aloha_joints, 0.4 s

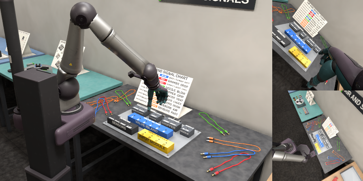R joints 92 22 33 115 39 35 -93, 334 -312 1136, 0 0 -100, 100 0 0, 80, tips 15 -12 123, 17 106 124, 4 60 108, -12 61 112, -26 75 109. Torso joints 839. Base. Camera -741 -816 1726, 80 45 -40, 50 -86 2
[1.611, 0.376, 0.580, 2.012, 0.676, 0.603, -1.621, 0.83, 0.015, -0.012, 0.123, 0.017, 0.106, 0.124, 0.004, 0.060, 0.108, -0.012, 0.061, 0.112, -0.026, 0.075, 0.109, 0.839, 0.000, 0.000, 0.000]

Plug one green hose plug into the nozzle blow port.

[1.611, 0.376, 0.580, 2.012, 0.676, 0.603, -1.621, 0.75, 0.015, -0.012, 0.123, 0.016, 0.106, 0.124, 0.006, 0.043, 0.075, -0.010, 0.040, 0.070, -0.022, 0.038, 0.062, 0.839, 0.000, 0.000, 0.000]
